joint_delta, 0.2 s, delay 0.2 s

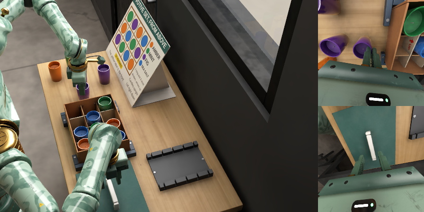R joints 110 84 -89 136 -125 113 -67, 388 -342 115, 1 -1 -100, 99 -15 1, 40. L joints 122 33 -113 116 120 -85 82, 471 121 70, 0 0 -100, -39 -92 0, 4. Torso joints 169. Base. Camera 132 -1102 1258, 34 61 -71, 88 -47 2

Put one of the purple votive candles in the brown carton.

L587505527499621446495496
